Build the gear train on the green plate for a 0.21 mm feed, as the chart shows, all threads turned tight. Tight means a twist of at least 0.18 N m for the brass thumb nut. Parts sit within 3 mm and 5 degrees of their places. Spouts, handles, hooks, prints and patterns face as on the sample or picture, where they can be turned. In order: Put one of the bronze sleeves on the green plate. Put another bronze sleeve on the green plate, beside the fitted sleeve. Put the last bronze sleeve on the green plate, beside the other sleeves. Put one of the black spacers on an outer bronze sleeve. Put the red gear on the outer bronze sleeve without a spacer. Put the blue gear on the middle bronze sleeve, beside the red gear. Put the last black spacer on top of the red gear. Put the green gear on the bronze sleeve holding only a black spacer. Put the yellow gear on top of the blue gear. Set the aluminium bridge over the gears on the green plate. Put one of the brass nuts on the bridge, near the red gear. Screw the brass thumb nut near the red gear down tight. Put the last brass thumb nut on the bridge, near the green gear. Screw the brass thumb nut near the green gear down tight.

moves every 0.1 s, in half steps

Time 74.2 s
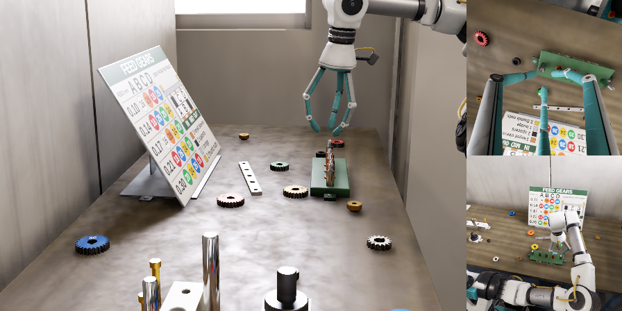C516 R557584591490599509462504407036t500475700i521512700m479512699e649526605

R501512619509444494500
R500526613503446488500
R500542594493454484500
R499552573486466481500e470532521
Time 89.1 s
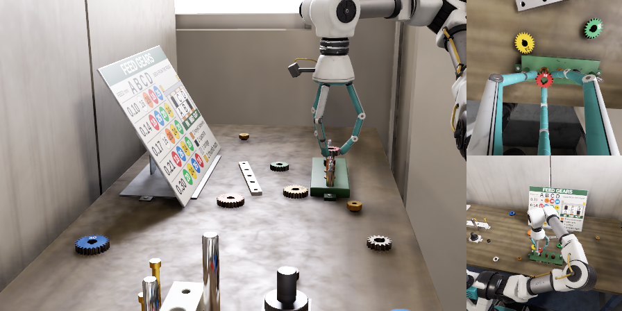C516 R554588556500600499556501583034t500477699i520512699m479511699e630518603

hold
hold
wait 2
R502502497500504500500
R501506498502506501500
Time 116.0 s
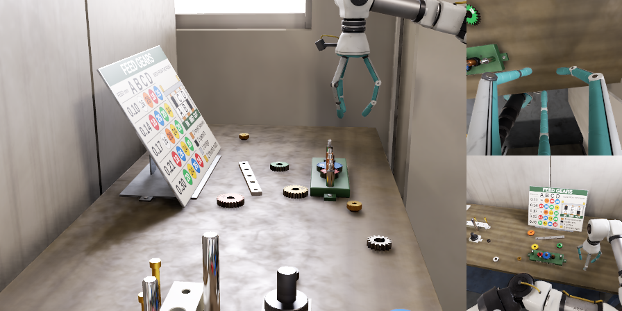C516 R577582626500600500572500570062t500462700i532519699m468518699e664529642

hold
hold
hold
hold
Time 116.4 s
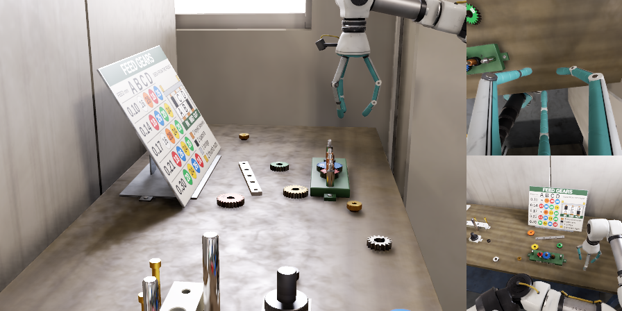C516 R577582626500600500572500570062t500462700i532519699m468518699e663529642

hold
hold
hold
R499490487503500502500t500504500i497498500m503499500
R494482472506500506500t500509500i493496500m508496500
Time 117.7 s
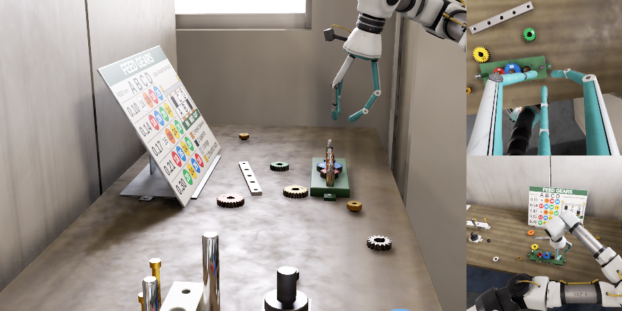C516 R564576586476596513570508571035t500475699i521512699m479512699e637523644

R452496337485498509500e320504474
R452498337482498505500e314518458
R453500338482498505500
R452500337482498503500
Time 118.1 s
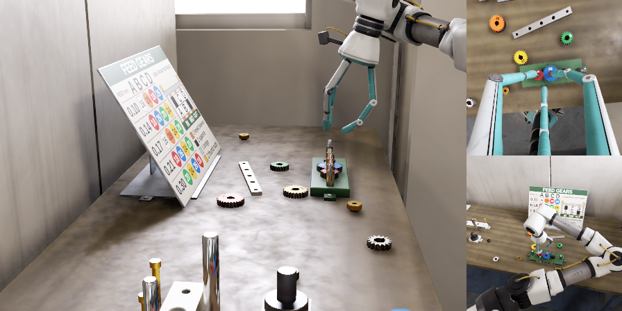C516 R555576558471596503569518570036t500475699i521513700m479512699e603526637

R454502336485498502500
R453502335485498502500
R454504336485496502500
R454506336485496502500
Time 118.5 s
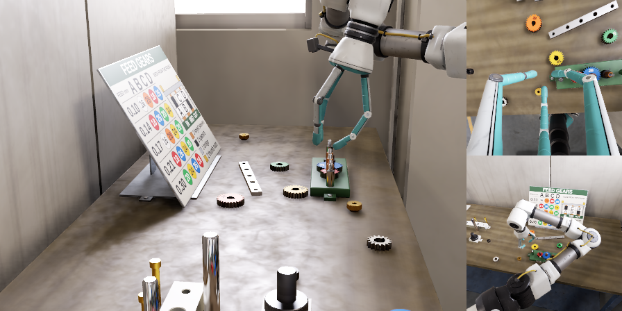C516 R545577530471595494568525569036t500475699i521513700m479512699e572535617

R455508339486498500500e397546371
R453512338487498501500e412538369
R453514338489498498500
R453516338492498495500
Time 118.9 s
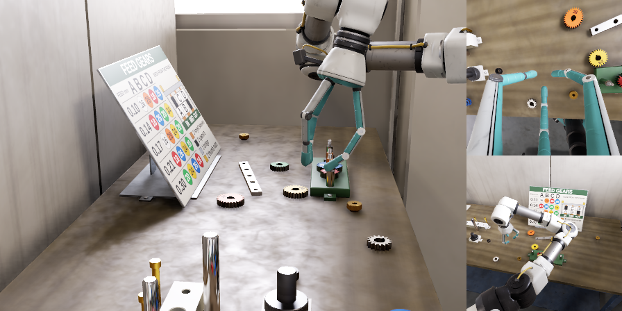C516 R537579501471595487567529568036t500475699i521513700m479512699e554543592

R450520339496498488500e447520355
R450524339502498482500e456502349
R448530339510500476500e465486338
R450536343515500472500e476476329
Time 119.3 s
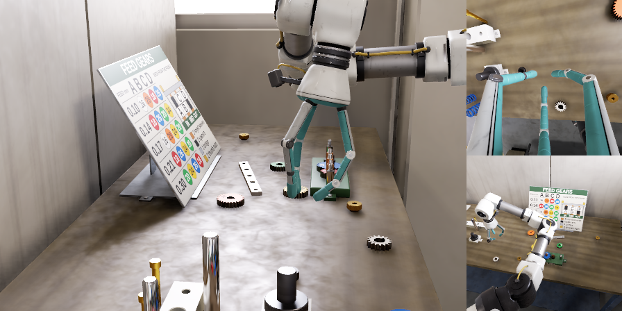C516 R528584474482598488570521569036t500475699i521513700m479512699e545544565

R454546362518500471500e489482334
R464554388519500474500
R475552430513500482500
R489544465
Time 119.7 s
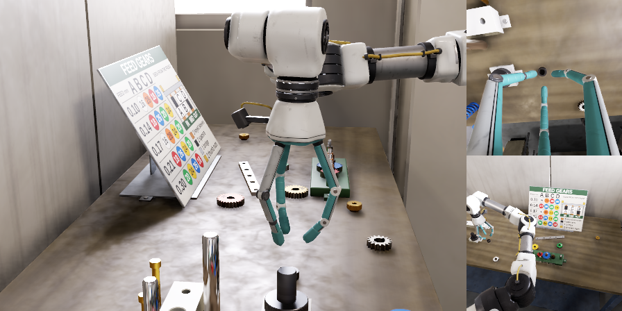C516 R522593453499600500572501570036t500475699i521513700m479512699e544542538

R496526491501500498500
hold
hold
hold
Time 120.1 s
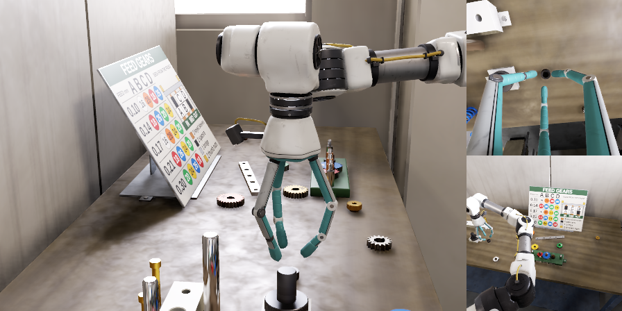C516 R521597452500600500572500570036t500475699i521513700m479512699e544543536

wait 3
R504498500
R506498502
hold
R506496502
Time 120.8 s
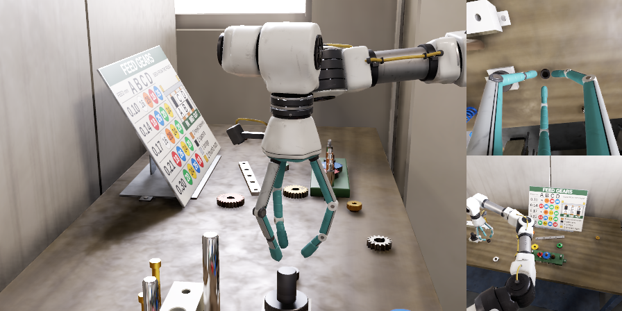C516 R522597452500600500572500570036t500475699i521513700m479512699e544544536

R504496500
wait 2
R504504500500506500500
R506512502500514500500
R508524503500530500500
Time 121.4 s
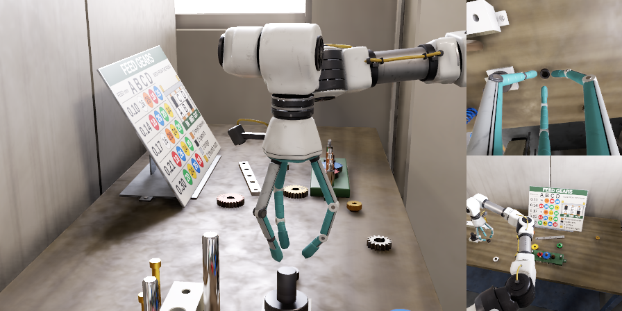C516 R522597453500600500574500568036t500475699i521513700m479512699e544544537

R507532504500540500500
R506536502500536500500
R504536500500526500500
R504530500
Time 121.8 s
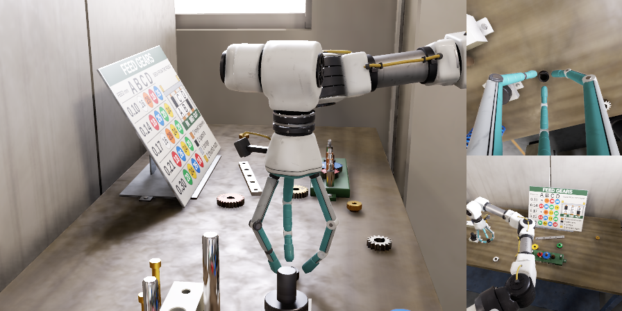C516 R522604453500600500586500551036t500475699i521513700m479512699e544547538

R504522500
hold
hold
R503500499500500500500
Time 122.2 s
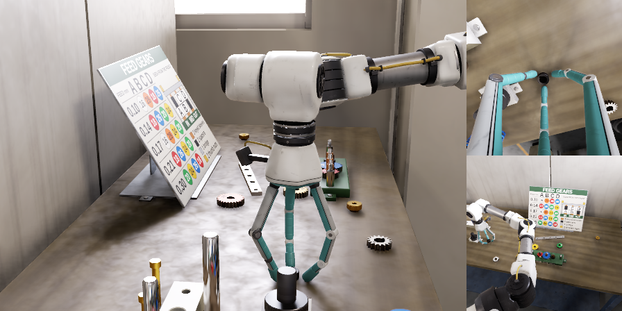C516 R523606453500600500587500549036t500475699i521512699m479512699e544549538

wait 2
Rt500505500i496498500m504498500
hold
Rt500505500
Rt500505500i496498500m504498500
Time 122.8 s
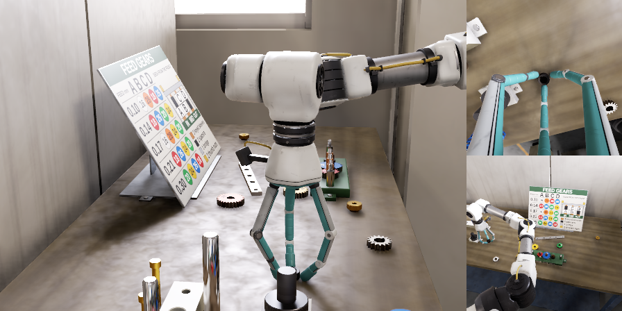C516 R523606453500600500587500549028t500480699i518511699m483510699e544549538

Ri497498500
Rt500505500i497498500m503498500
Rt500501500i499499500m502499500
Rt500505498i493496498m507496498
Rt500509497i488493496m512493496
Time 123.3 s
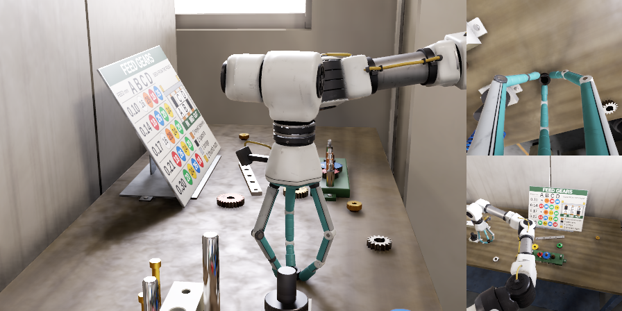C516 R523606453500600500587500549023t500483699i516510699m485509699e544549538

Rt500511496i486492495m514492495
R503492499
R503480499
R503458502499498502500t500509497
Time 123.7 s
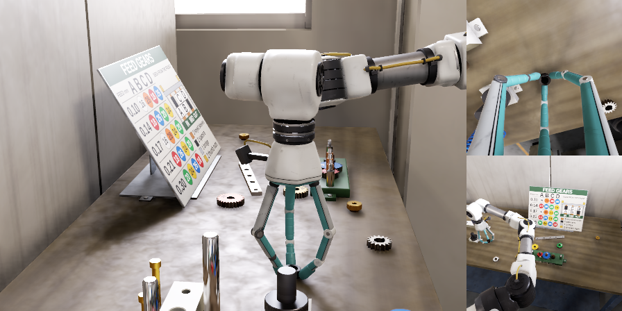C516 R523605453500600500587500549021t500484699i515510699m485509699e544549538

R506432509497494505500
R514416530490482515500
R523410557483464527500
R535418591483440539500
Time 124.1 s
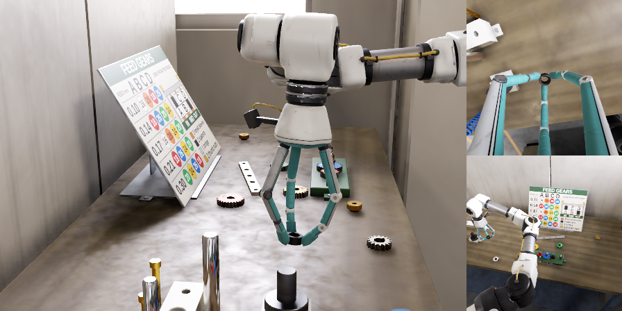C516 R524592458490599493579512560021t500484699i515510699m485509699e543544546

R545426620487420546500
R552440639500406545500
R554452647516400538500
R553462652530398531500
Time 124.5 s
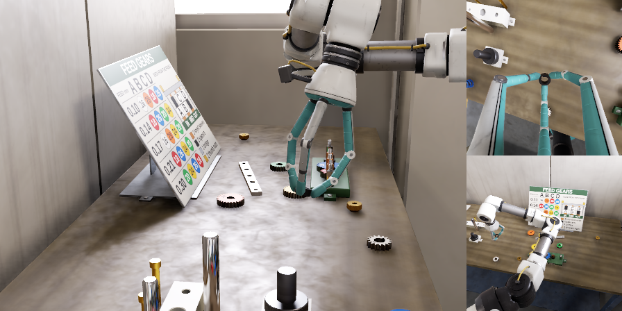C516 R531582481471594482531527591021t500484699i515510699m485509699e547540575

R552472651540396523500
R550478652543396518500
R550484652545394514500
R550488652547394511500
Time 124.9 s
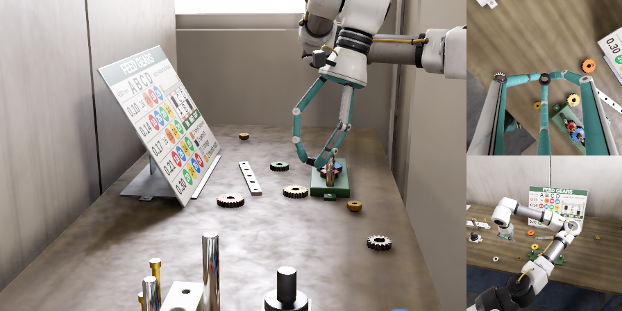C516 R539578508469594487469503595021t500484699i515510699m485509699e557536599

R550494652549394509500
R549500651547394504500
R545506649545394493500
R541512642539398480500
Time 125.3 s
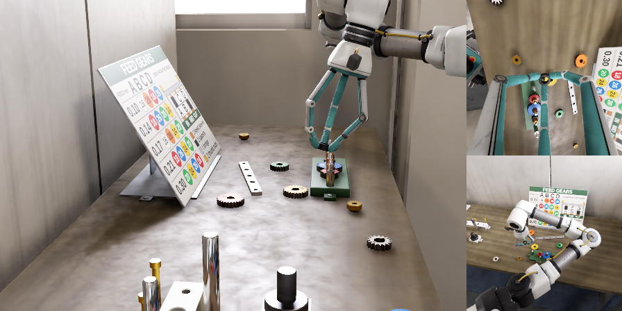C516 R547579535474596495419481556021t500484699i515510699m485509699e575534620

R535520628532406468500
R527526607521420463500e589492561
R519534583512438465500
R512536555504458474500
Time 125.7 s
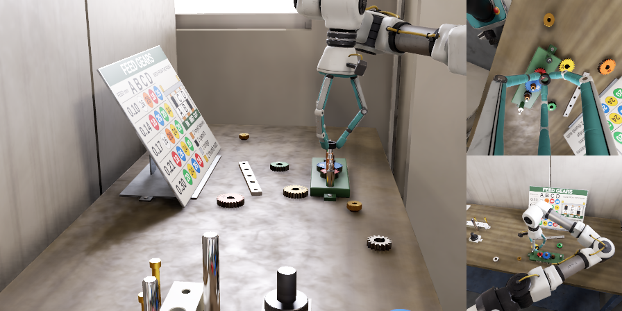C516 R553584554495600499401496512021t500484699i515510699m485509699e591532632

R506538528502478485500
R505530510
hold
Rt500508498i486493495m514492495
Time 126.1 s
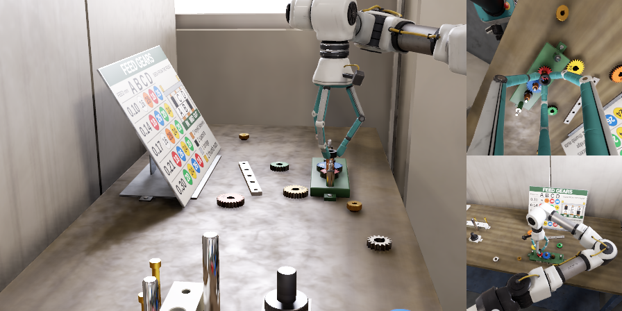C516 R554589556500600500400500506021t500484699i515510699m485509699e594531634

hold
hold
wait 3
R502498497
hold
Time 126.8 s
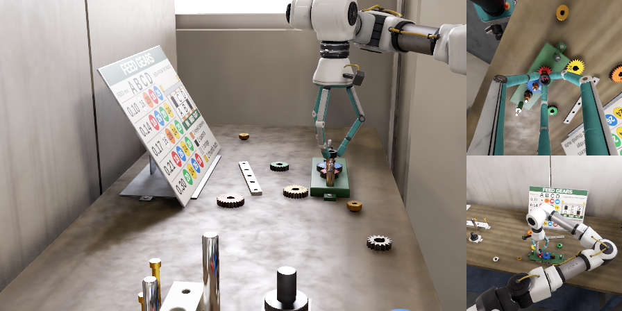C516 R554589556500600500400500506021t500484699i515510699m485509699e594531634

hold
Rm515493494
hold
hold
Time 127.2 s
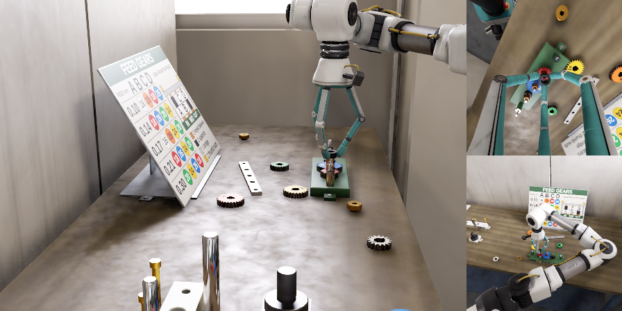C516 R554589556500600500400500506021t500484699i515510699m485509699e594532633

R503502499
R504506500
R504514500
R504518500
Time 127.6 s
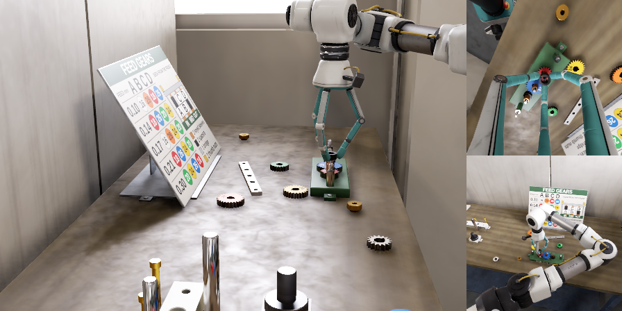C516 R554591556500600500400500506021t500484699i515509699m485509699e594531634

R504520498
R504520498
R504518498
R503514499
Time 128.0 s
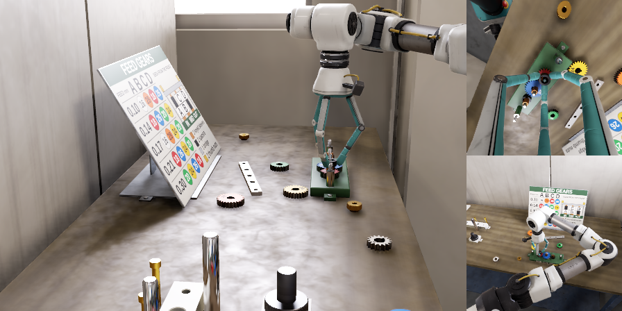C516 R554595556500600500400500506021t500484699i515510699m485509699e595531634

R503508499
hold
hold
hold
R503500499
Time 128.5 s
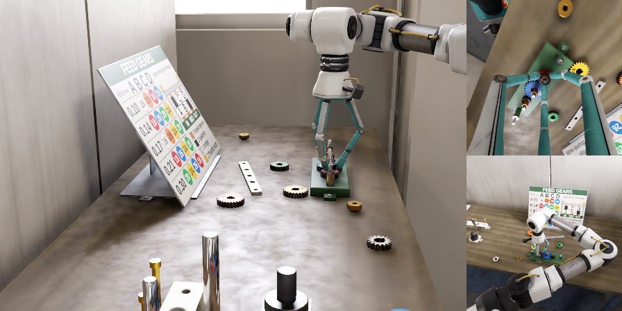C516 R554596556500600500400500506021t500484699i515509699m485509699e595531634

R503504499
R503506499
R504506498
hold
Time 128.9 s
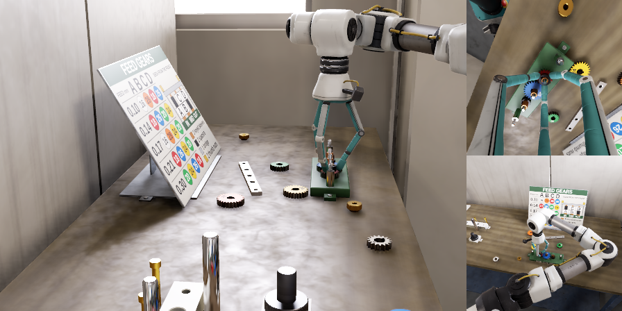C516 R554597556500600500400500506021t500484699i515509699m485509699e595531634

hold
R503498499
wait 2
R503500499t500504499i493496498m507496498
Rt500501500i499500500m500500501
Rt500499500i501501500m499501500
R503498499t500498500i501501500m499501500
R503484499t500498500i502501500m498501500
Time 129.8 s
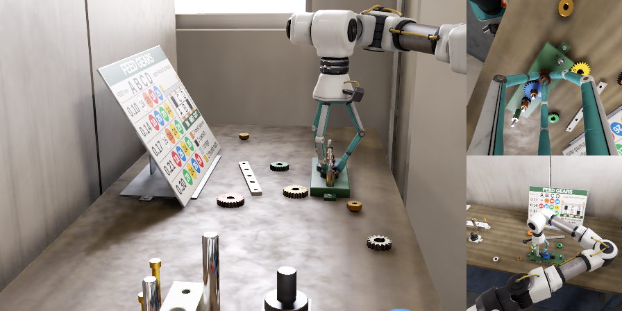C516 R554597556500600500400500506025t500482699i517510699m484510699e595531634

R503466499t500497500i502501500m497501500
R503444499t500491500i508504500m492504500
R501432503500504504500t500486500i511506500m488507500
R494440513500518514500e516504508
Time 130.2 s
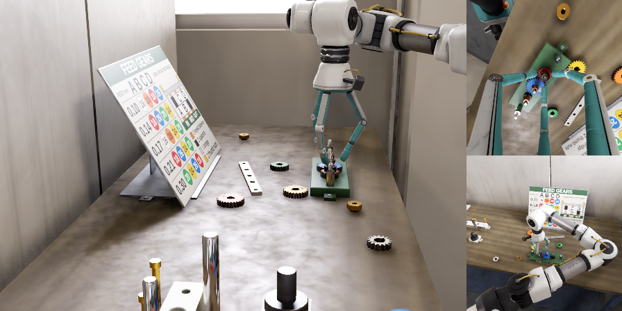C516 R554590556500600500400500506043t500472699i524514699m476514699e595531634

R485456528500538526500
R470472552500564531500
R456482569496588528500
R439492585490608520500e561494524
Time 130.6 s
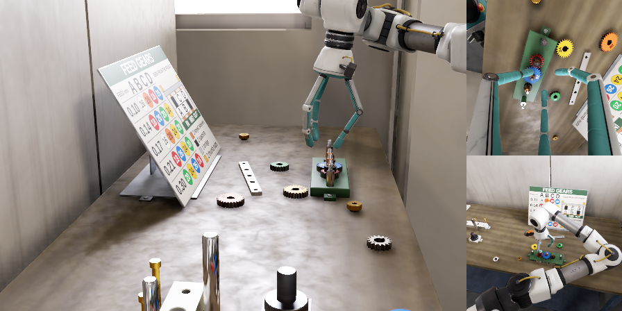C516 R548584564484599502409485538054t500466699i529517699m471517699e602531637

R431502594485618512500e549498519
R425514597482620503500e531496510
R429526594482616495500e514498504
R437538581483598482500
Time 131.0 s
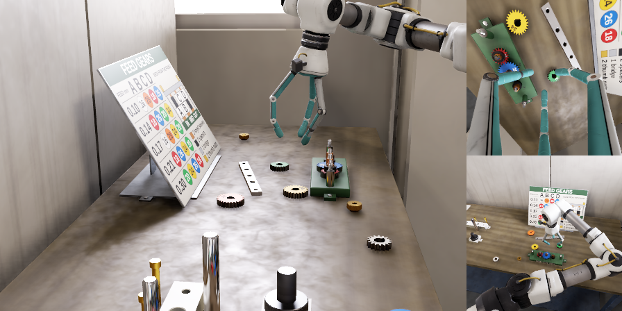C516 R535586580484599505456489589054t500466699i529517699m471517699e608530640

R448546564487576473500
R467548541490548475500
R483542520493526484500
R498526506
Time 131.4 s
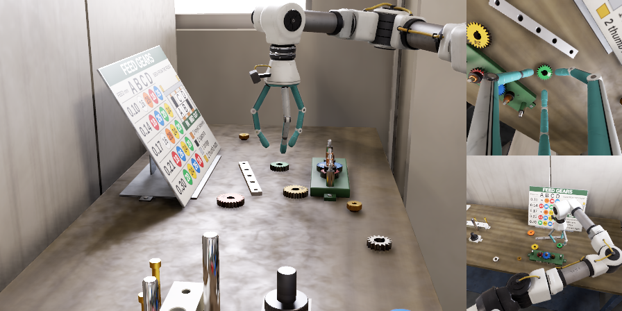C516 R529595589499600501490499599054t500466699i529517699m471517699e604530638

hold
R504500498
hold
hold
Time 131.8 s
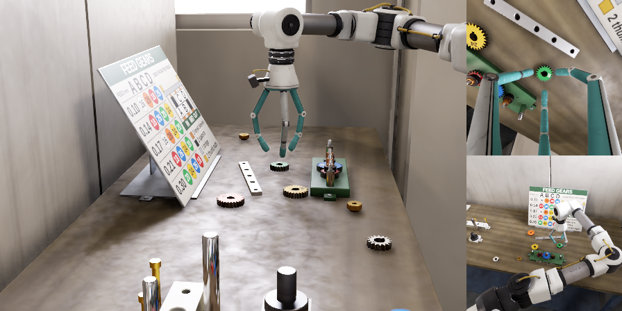C516 R529596589500600500491500600054t500466699i529517699m471517699e604530638

hold
R503508499500498500500
R503522499500496500500
R503540499500494500500
R503550499500492500500
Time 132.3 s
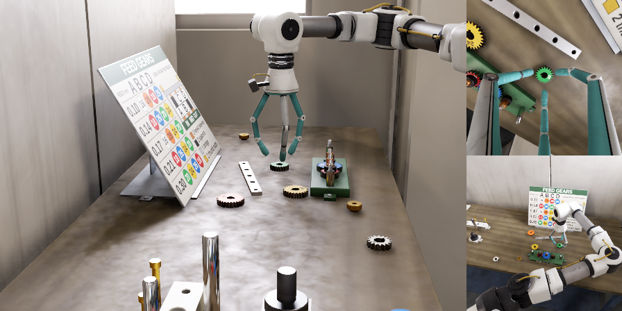C516 R529600589500600500489500599054t500466699i529517699m471517699e604530638

R503544499
R503530499
R501512498
R503504499
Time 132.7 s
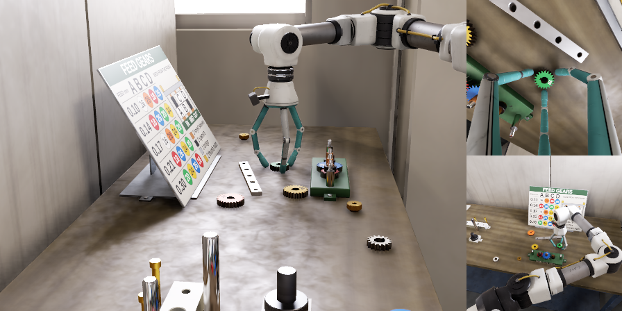C516 R529606589500600500486500599054t500466699i529517699m471517699e604530638

hold
hold
Ri501500501m500499501
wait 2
Rt500504500i496497500m504497500
hold
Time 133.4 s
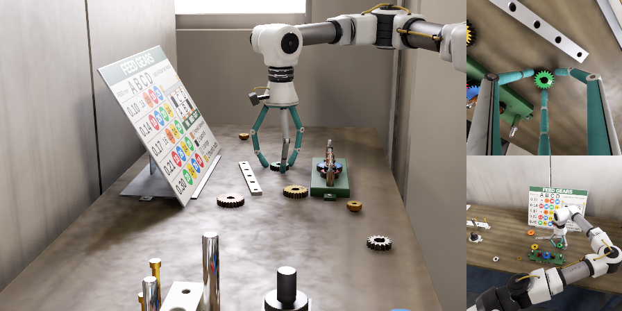C516 R529606589500600500486500599051t500469699i528516700m472516699e604530638

Rt500504500i495497500
Rt500504500i495498500m504498500
Rt500504500i495498500m504498500
Rt500504500i495498500m504498500
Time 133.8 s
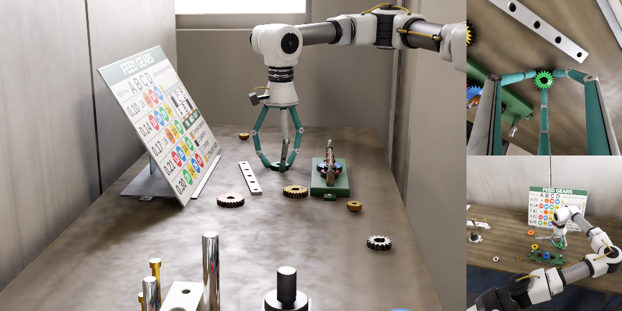C516 R529606589500600500486500599043t500473699i524514700m475514699e604530638

Rt500499500i499500500m500501500
Rt500503499i495497499m505497499
Rt500508498i490493497m511494497
Rt500512497i486491496m515492496
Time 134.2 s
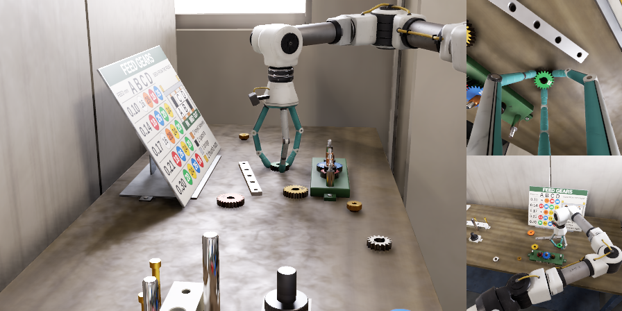C516 R529606589500600500486500599040t500474699i522513699m477514699e604530638

R503492499m513492496
R503482499e498506499
R504460498500498500500e500506500
R507434497501496503500e503506502
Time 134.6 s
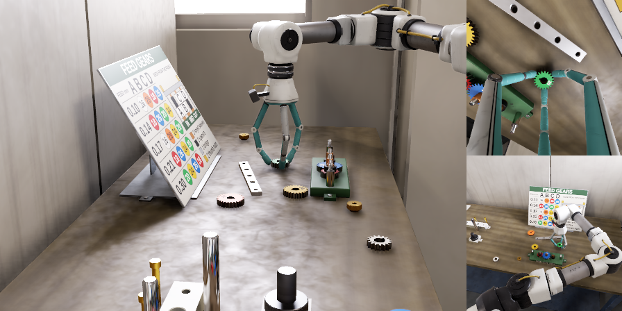C516 R529603589500600500486500599039t500474699i522513699m477514699e604530638

R519414493503482507500
R536406487508462514500
R556412479509436515500
R572426472511414512500e544500516
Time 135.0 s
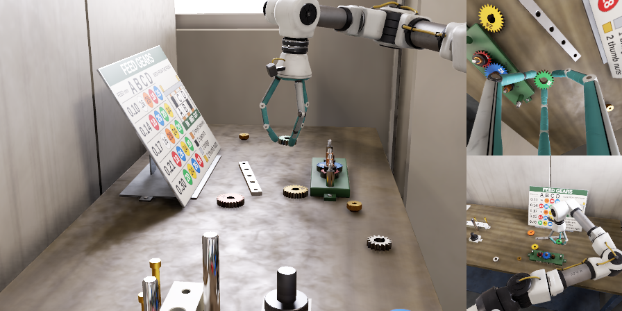C516 R534588587492600503462494592039t500474699i522513699m477513699e608529640

R584444468511398505500e542500512
R590464467511390498500e539506513
R586482469509392494500e535502508
R578496471506398487500e525508509
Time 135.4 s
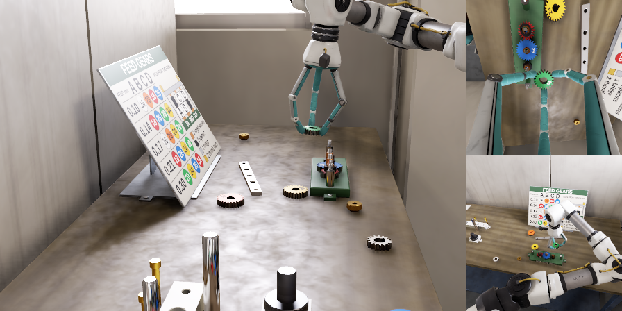C516 R548583581490599503415490551039t500474699i522513699m477513699e615530642

R564510477501414484500
R548520480497434482500
R531526489496458483500
R516530493
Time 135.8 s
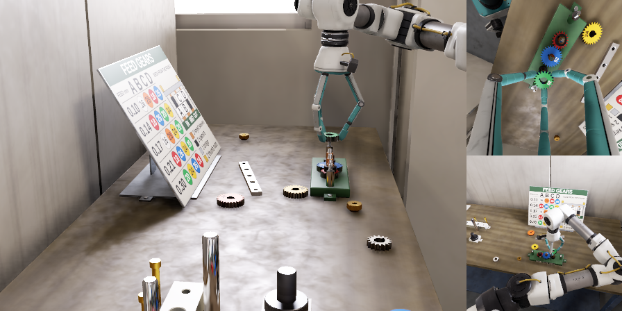C516 R557586578499600500401499516039t500474699i522513699m477513699e617531642

R508524498i488491496m512491497
R504514498
R503504499500500500500
hold
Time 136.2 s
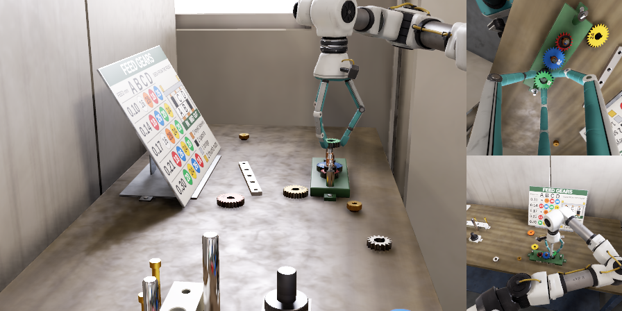C516 R557589578500600500401500514039t500474699i522513699m477513699e617530642

hold
R503496499
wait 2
R501500498500496500500
R502506497500492500500
R502512497500490500500
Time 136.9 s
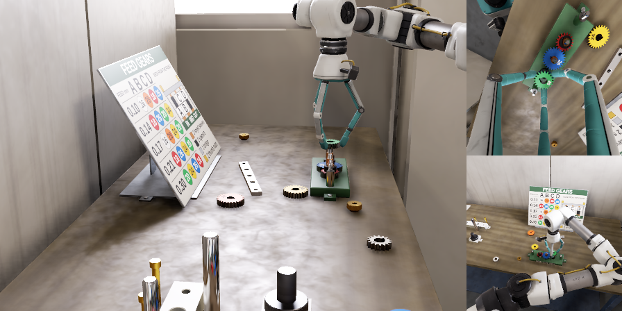C516 R557590578500600500401500512039t500474699i522512699m476513699e617530642

R502514497499492502500
R501518498
R503520499
R503520499500498500500
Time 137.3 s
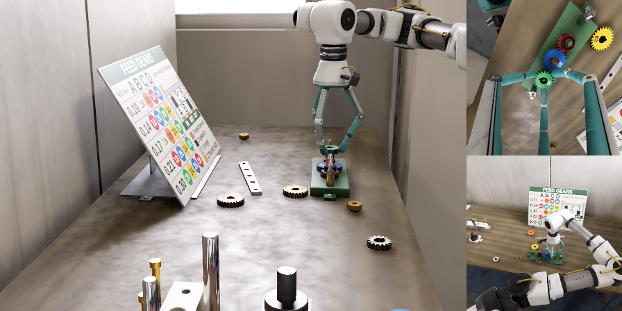C516 R557594578500600500400500509039t500474699i522512699m476513699e618530642

R502516497
R504510498
hold
hold
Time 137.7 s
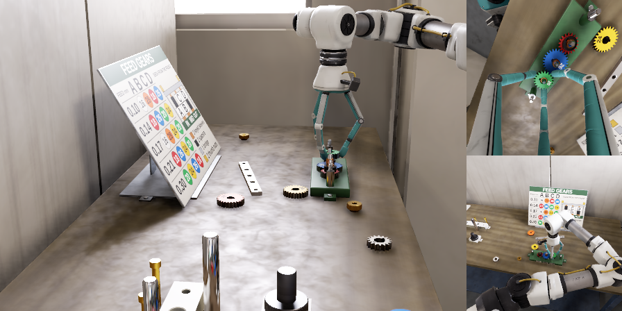C516 R557596578500600500400500508038t500475699i522511699m476513700e618530642

hold
Rt500509498i489494497m513491496
R501498498
R501500498
R501502498i489495497m514490495
R503504499
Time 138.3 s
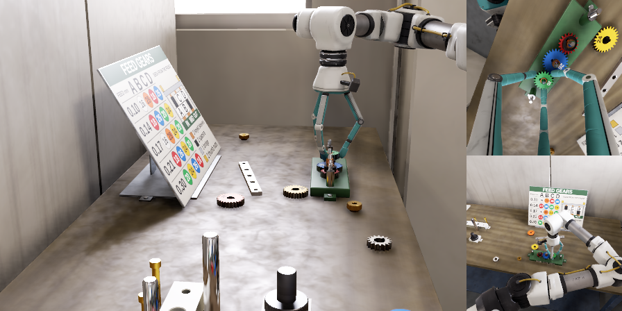C516 R557597578500600500400500508038t500475699i521511699m476513699e618530642

R503506499
hold
Ri488496497m513491496
hold
